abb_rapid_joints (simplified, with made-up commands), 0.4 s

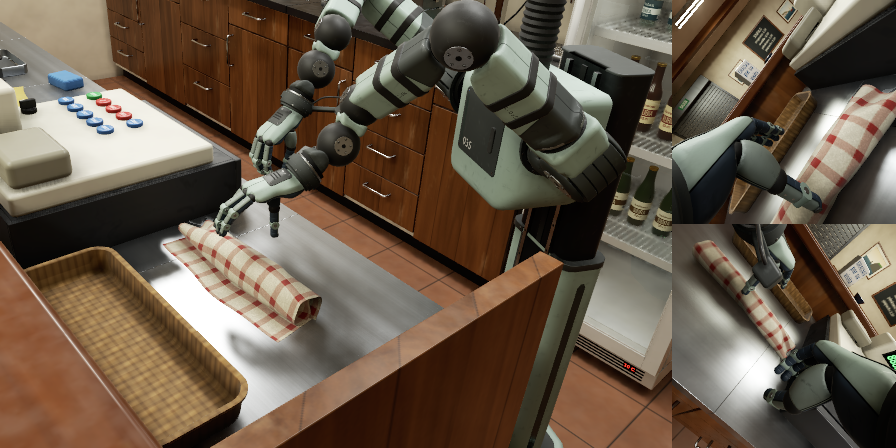R joints 133 37 57 121 47 5 -31, 484 -108 103, 0 1 -100, 91 41 0, 22, tips 13 22 104, 18 56 106, 3 57 105, -10 57 102. L joints 134 -1 42 108 56 23 23, 572 74 92, 33 6 -94, -93 -16 -34, 81, tips 13 11 103, 18 -89 104, 4 -90 105, -11 -90 102. Torso joints 709. Base. Camera 720 949 632, -28 -81 -51, -96 29 7
T_ROB_R: MoveAbsJ [133.1,36.9,56.7,120.8,47.5,5.0,-31.3], v10, fine, tool0;
T_ROB_R: g_MoveTo 21.9;
T_ROB_R: Set_thumb [12.5,22.1,104.3];
T_ROB_R: Set_index [17.8,56.4,105.6];
T_ROB_R: Set_middle [3.4,56.7,105.1];
T_ROB_R: Set_ring [-10.3,57.1,101.7];
T_ROB_L: MoveAbsJ [134.1,-0.7,42.2,107.9,55.5,22.8,22.7], v10, fine, tool0;
T_ROB_L: g_MoveTo 80.6;
T_ROB_L: Set_thumb [12.6,10.9,103.1];
T_ROB_L: Set_index [17.9,-89.0,104.3];
T_ROB_L: Set_middle [3.6,-89.9,105.0];
T_ROB_L: Set_ring [-10.6,-90.1,102.4];
Set_torso [709.3];
Set_base [0.0,0.0,0.0];

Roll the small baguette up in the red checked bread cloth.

T_ROB_R: MoveAbsJ [133.1,36.9,56.6,120.8,47.4,5.1,-31.3], v10, fine, tool0;
T_ROB_R: g_MoveTo 22.0;
T_ROB_R: Set_thumb [12.6,21.6,104.2];
T_ROB_R: Set_index [17.7,56.7,105.2];
T_ROB_R: Set_middle [3.2,56.8,105.0];
T_ROB_R: Set_ring [-10.3,57.2,101.6];
T_ROB_L: MoveAbsJ [133.6,-5.3,41.8,112.5,61.5,34.3,31.3], v50, fine, tool0;
T_ROB_L: Set_thumb [12.4,10.8,103.6];
T_ROB_L: Set_index [17.9,-89.6,104.1];
T_ROB_L: Set_middle [3.6,-89.9,105.1];
T_ROB_L: Set_ring [-10.6,-90.6,101.8];
Set_base [0.2,0.1,0.0];
